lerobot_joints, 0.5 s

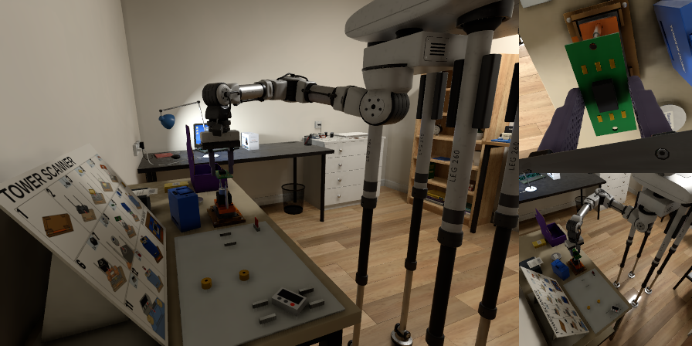R joints 75 101 -91 107 -80 86 125, 689 -173 971, 0 -1 -100, 100 -4 0, 43. Torso joints 668. Base. Camera 862 607 1160, -34 -91 -24, -93 36 -3
{"j1.pos": 74.7, "j2.pos": 101.4, "j3.pos": -91.5, "j4.pos": 107.4, "j5.pos": -80.0, "j6.pos": 85.8, "j7.pos": 124.6, "grip.pos": 39, "t1.pos": 667.5, "forward.pos": 0.0, "left.pos": 0.0, "turn_left.pos": 0.0}

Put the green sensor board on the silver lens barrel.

{"j1.pos": 74.6, "j2.pos": 100.5, "j3.pos": -92.8, "j4.pos": 107.7, "j5.pos": -81.3, "j6.pos": 84.7, "j7.pos": 124.9, "grip.pos": 34, "t1.pos": 667.5, "forward.pos": 0.0, "left.pos": 0.1, "turn_left.pos": 0.0}
